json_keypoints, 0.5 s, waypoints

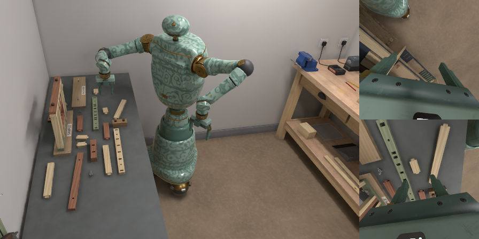R 476 -207 989, 0 0 -100, -81 59 0, 56. L 310 423 929, 0 0 -100, 0 100 0, 110. Base. Camera 1452 1150 2021, -64 -49 -60, -65 76 7
{"right": {"points": [476.5, -206.7, 1109.4, 507.1, -229.5, 989.4, 445.3, -184.8, 989.4]}, "left": {"points": [309.8, 422.6, 1048.8, 309.8, 487.6, 928.8, 309.9, 357.6, 928.8]}, "base": [0.0, 0.0, 0.000]}

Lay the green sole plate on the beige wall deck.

{"right": {"points": [545.6, -253.7, 1017.3, 575.5, -277.1, 897.3, 514.0, -232.0, 897.4]}, "left": {"points": [310.1, 422.3, 1048.5, 310.1, 487.4, 928.5, 310.2, 357.4, 928.5]}, "base": [0.0, 0.0, 0.001]}
